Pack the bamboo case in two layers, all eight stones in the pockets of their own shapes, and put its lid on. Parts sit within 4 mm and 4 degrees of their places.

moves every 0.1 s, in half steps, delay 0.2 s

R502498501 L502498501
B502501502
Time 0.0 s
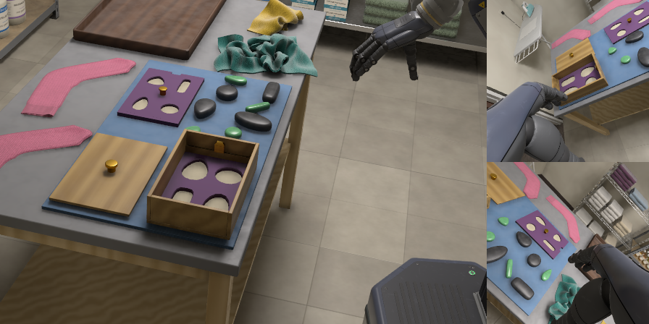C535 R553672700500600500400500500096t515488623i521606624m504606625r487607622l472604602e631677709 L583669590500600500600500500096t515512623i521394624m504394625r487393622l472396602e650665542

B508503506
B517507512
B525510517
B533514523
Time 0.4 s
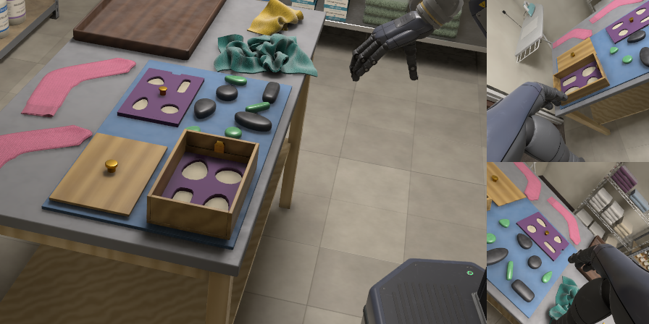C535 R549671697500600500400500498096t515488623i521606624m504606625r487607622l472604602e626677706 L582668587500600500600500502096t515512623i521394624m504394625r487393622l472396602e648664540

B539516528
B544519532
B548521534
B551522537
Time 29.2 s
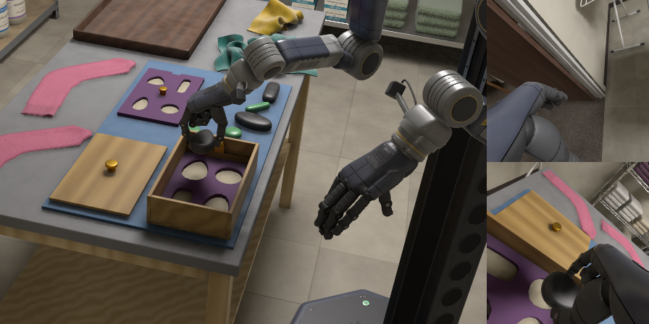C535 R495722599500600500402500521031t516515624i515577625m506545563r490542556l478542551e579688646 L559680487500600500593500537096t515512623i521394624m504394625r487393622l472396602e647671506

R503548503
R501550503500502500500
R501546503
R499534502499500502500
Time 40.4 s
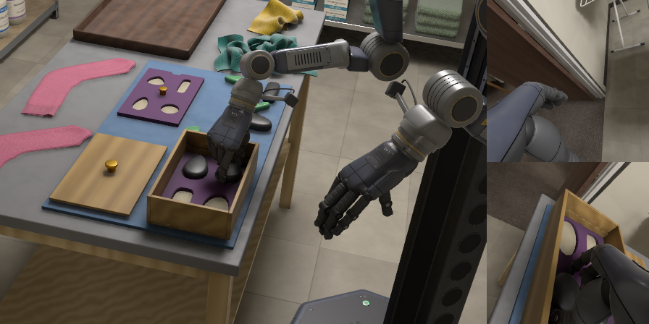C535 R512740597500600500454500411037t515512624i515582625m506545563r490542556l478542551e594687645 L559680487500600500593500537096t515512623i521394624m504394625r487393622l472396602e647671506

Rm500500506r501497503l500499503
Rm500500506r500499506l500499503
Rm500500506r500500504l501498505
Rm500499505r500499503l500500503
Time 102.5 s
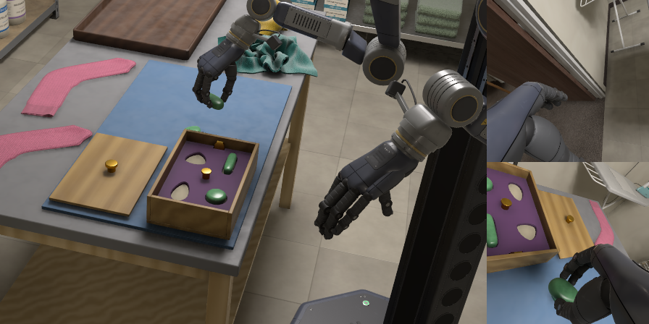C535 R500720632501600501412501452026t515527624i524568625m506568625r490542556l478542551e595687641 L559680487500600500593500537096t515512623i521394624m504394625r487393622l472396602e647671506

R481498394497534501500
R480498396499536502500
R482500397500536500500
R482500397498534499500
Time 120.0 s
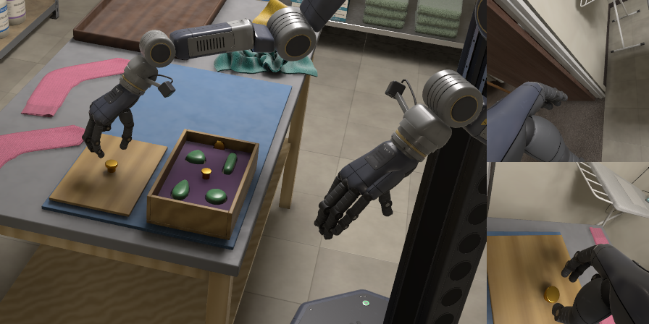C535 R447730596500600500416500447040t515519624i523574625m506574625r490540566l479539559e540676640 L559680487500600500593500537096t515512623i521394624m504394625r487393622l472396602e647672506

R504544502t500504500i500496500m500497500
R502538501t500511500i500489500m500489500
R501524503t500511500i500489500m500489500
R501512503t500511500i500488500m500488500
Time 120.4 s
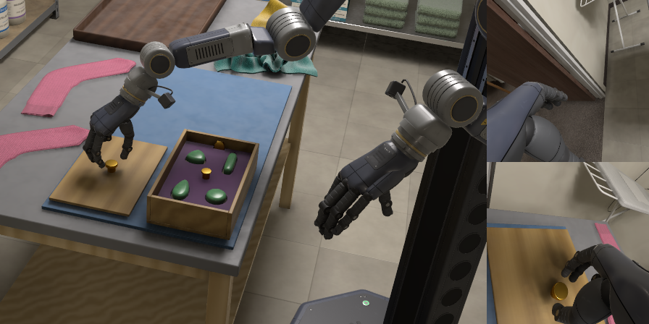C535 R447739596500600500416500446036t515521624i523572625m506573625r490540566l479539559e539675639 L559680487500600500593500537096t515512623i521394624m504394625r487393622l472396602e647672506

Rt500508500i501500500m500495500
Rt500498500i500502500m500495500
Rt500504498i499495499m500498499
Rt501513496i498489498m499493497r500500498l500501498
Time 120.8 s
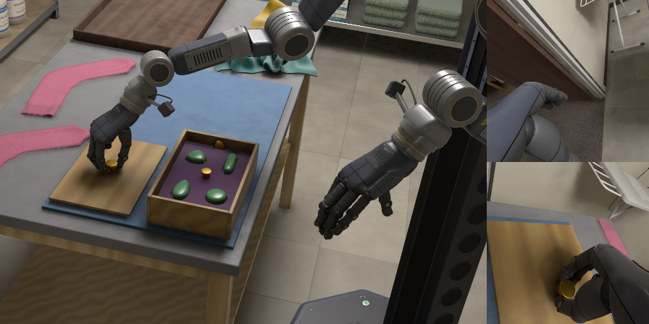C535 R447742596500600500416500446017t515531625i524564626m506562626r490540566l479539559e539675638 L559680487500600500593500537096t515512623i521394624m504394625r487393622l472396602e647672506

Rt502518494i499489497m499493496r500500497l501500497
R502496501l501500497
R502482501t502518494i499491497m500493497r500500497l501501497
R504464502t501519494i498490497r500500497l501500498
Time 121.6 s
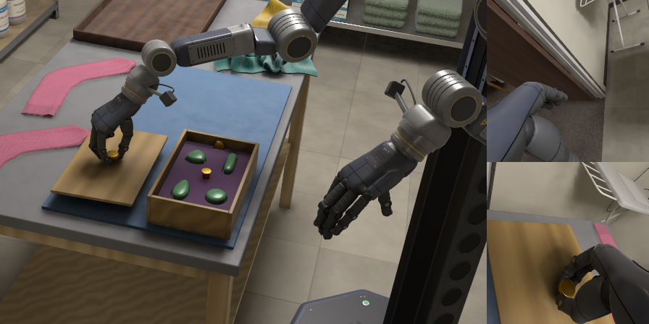C535 R448731596500600500416500447012t515533624i524562626m506559624r490540560l479540554e542677640 L559680487500600500593500537096t515512623i521394624m504394625r487393622l472396602e647672506

R558436498l500501498
R570450497
R580466498r499501499l500501499
R585478497
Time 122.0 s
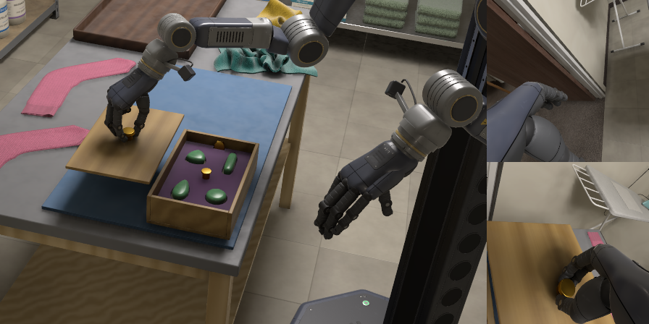C535 R460717596500600500415500447012t515532624i524561626m506559625r491541557l479541552e551682642 L559680488500600500593500537096t515512623i521394624m504394625r487393622l472396602e647672506

R587490498
R587496498r500502499
R589500497
R588502496
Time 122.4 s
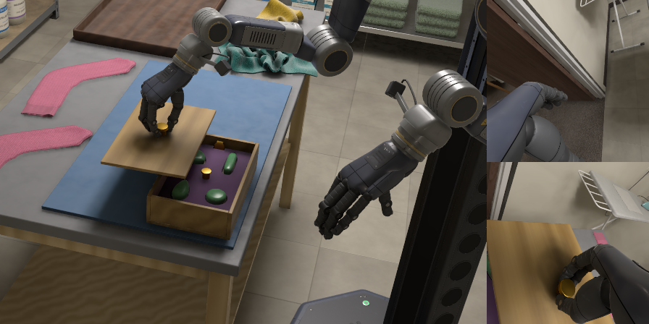C535 R479715595500600500415500447012t515533624i524561626m506559625r490542556l478541551e566687644 L559680487500600500593500537096t515512623i521394624m504394625r487393622l472396602e647671506

R582504498
R575506499
R555508499
R533510500
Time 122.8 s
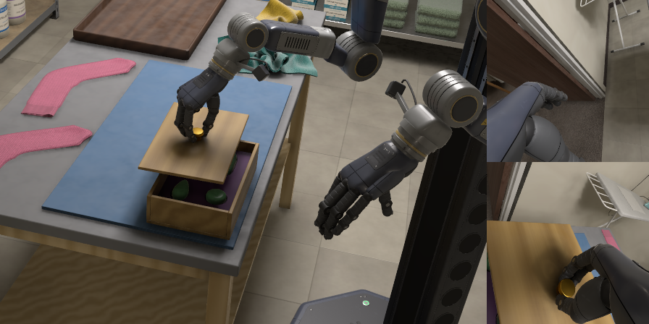C535 R497716594500600500415500447012t515533624i524561626m506559625r490543556l478541551e583688645 L559680487500600500593500537096t515512623i521394624m504394625r487393622l472396602e647671506

R514506502
hold
hold
hold
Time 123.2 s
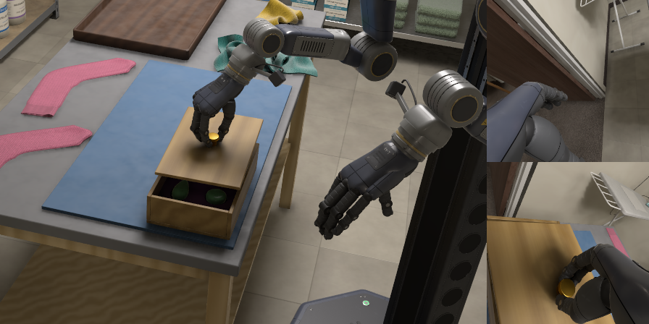C535 R501718594500600500416500446012t515533624i524561626m506559625r490543556l478541551e587688646 L559680487500600500593500537096t515512623i521394624m504394625r487393622l472396602e647671506

R500500487501500498500
R498502471502502496500
R495508463503504495500
R494512464503504495500
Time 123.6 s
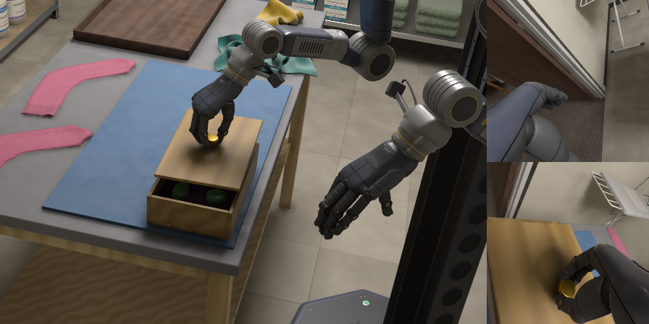C535 R501719591502600501415502447012t515533624i524561626m506559625r490543556l478541551e584688645 L559680487500600500593500537096t515512623i521394624m504394625r487393622l472396602e647671506

R497516479
R502518492
R500510500
R496502498
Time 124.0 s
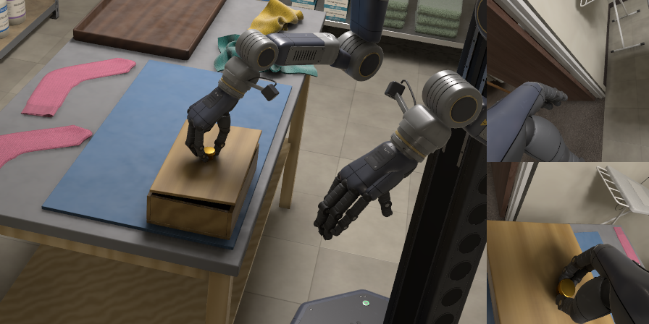C535 R500723585504600502414505449012t515533624i524561626m506559625r490543556l478541551e580688645 L559680487500600500593500537096t515512623i521394624m504394625r487393622l472396602e647671506

R493498497
R495500497499500502500
R498504499498500504500
R504506502497500507500
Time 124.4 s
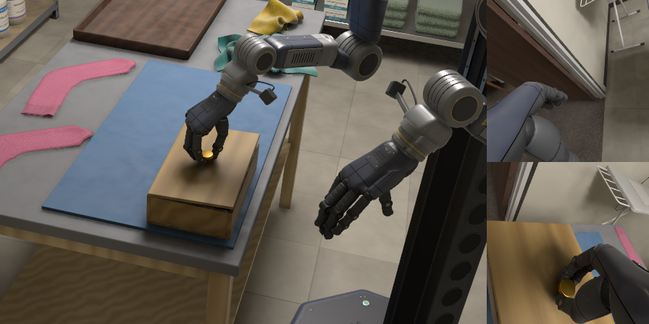C535 R498724585504600502414504449012t515532624i524561625m506558625r490543556l478541551e578688645 L559680487500600500593500537096t515512623i521394624m504394625r487393622l472396602e647671506

R505506504497500507500
R505508504497500505500t501517494i498489496m500494497
R503504503498500504500t500506498i499496499m500498499
Rt500499500i500501500m500501500
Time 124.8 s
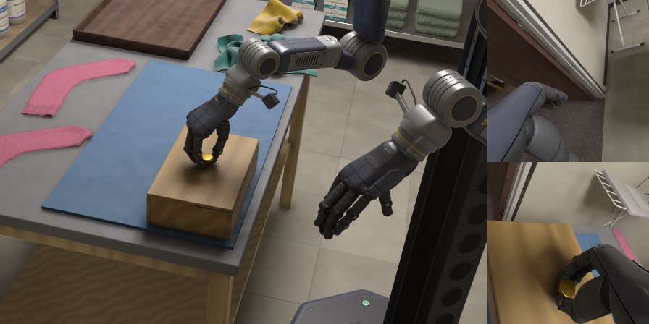C535 R499726585499600500414499448012t515532624i524561625m506558625r490543556l478541551e582688645 L559680487500600500593500537096t515512623i521394624m504394625r487393622l472396602e647671506

Rt500498500i500502500m500502500
Rt500497500i500503500m500503500
Rt500496500i500504500m500504500
Rt500490500i500509500m500511500r500498504l500500503
Rt500490500m500511500r500499503l500499503
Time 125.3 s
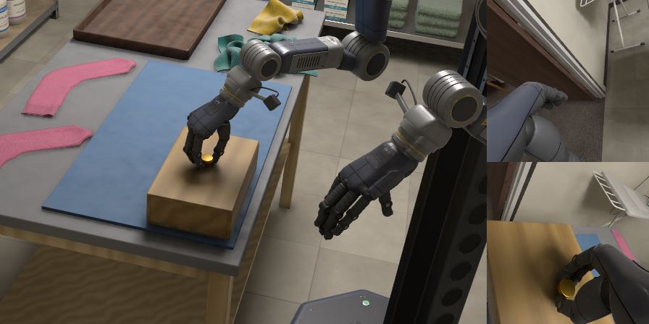C535 R499726585498600500414499448020t515529624i524565626m506562625r490543556l478541551e583688645 L559680487500600500593500537096t515512623i521394624m504394625r487393622l472396602e647671506

Rt500495500i500504500m500507500r500498507l501498506
Rr500500504
Rt500501501r500500504l500500503
R502498501r500500502l500500502
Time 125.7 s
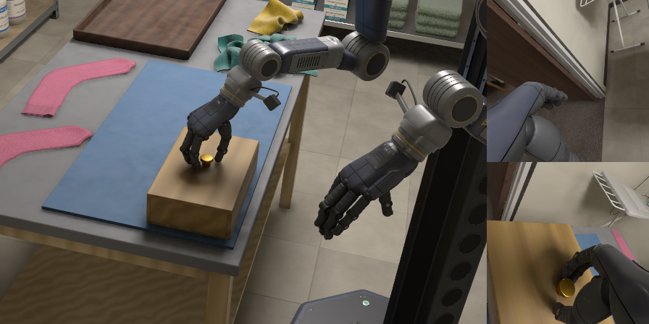C535 R499726585498600500414499448036t515521624i524572626m506572625r490541562l479539557e583688645 L559680487500600500593500537096t515512623i521394624m504394625r487393622l472396602e647671506

R502496501t500501500r500500502
Rt500501500
R501496503r500499501l500500501
Rr500499501
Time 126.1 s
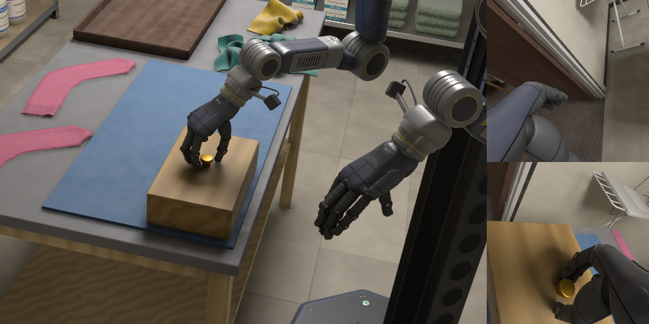C535 R499725585499600500414499448035t515522624i524572626m506572625r490541565l479539559e583688645 L559680487500600500593500537096t515512623i521394624m504394625r487393622l472396602e647671506

hold
hold
R501484503
R500466504
R496448518
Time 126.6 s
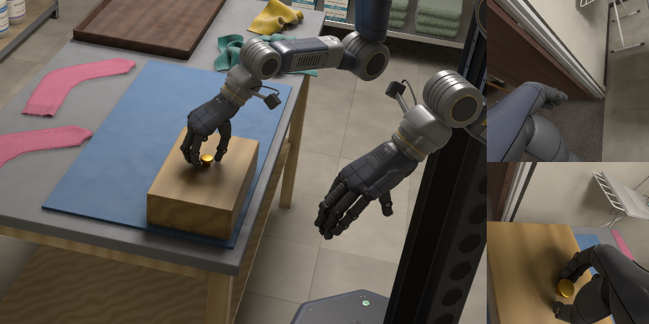C535 R499725585499600500414499448035t515522625i524572626m506572625r490540566l478539559e583688645 L559680487500600500593500537096t515512623i521394624m504394625r487393622l472396602e647671506

R492438536t500496500i500504500m500503500
R487442562t500487500i500512500m500512500
R485452581i500512500
R481462593
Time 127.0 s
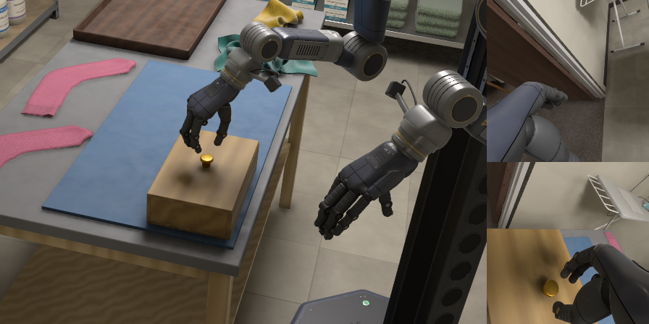C535 R497713590498600500414498448039t515520625i524574626m506574625r490540566l478539559e582688645 L559680487500600500593500537096t515512623i521394624m504394625r487393622l472396602e647671506

R480466596501500498500
R477468597
R477472597
R480474590
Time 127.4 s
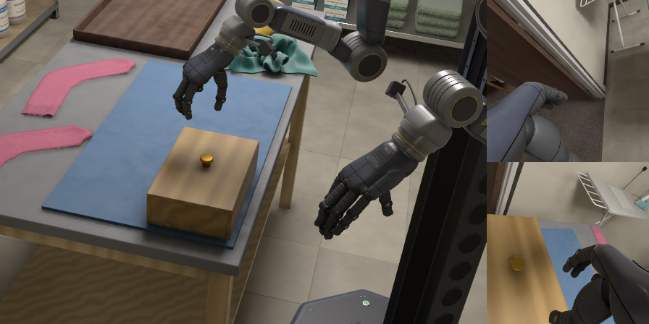C535 R493705610499600500414499449060t515509625i524584626m506584625r490540566l478539559e581688644 L559680487500600500593500537096t515512623i521394624m504394625r487393622l472396602e647671506

R484476578501500498500
R488482559
R493490539
R498496519
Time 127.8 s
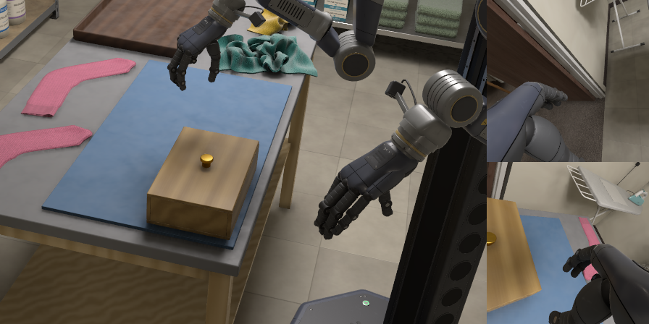C535 R489699628500600500414500449060t515509625i524584626m506584625r490540566l478539559e575688645 L559680488500600500593500537096t515512623i521394624m504394625r487393622l472396602e647671506

hold
hold
hold
hold
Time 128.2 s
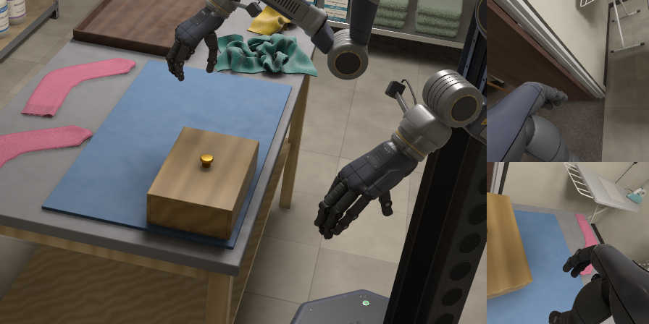C535 R488699632500600500414500449060t515509625i524584626m506584625r490540566l478539559e574688645 L559680488500600500593500537096t515512623i521394624m504394625r487393622l472396602e647671506

hold
hold
hold
hold
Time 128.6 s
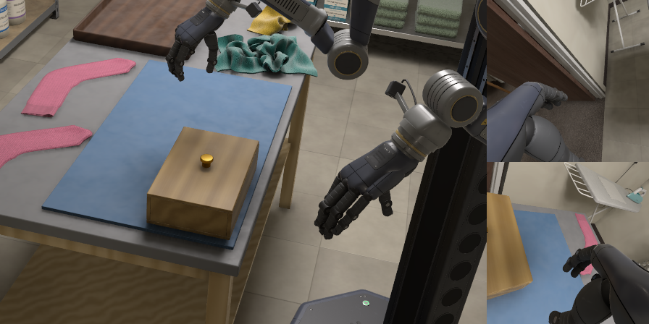C535 R488699632500600500414500449060t515509625i524584626m506584625r490540566l478539559e574688645 L559680488500600500593500537096t515512623i521394624m504394625r487393622l472396602e647671506

hold
hold
hold
hold
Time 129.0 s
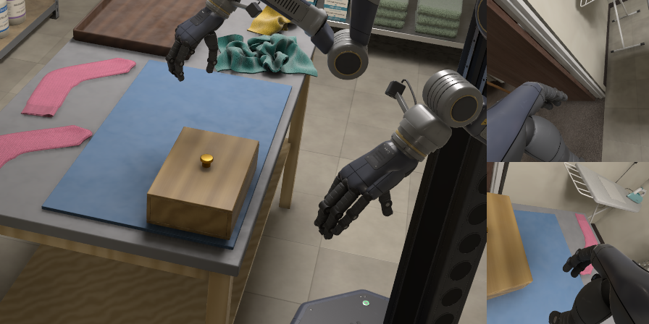C535 R488699632500600500414500449060t515509625i524584626m506584625r490540566l478539559e574688645 L559680488500600500593500537096t515512623i521394624m504394625r487393622l472396602e647671506

done
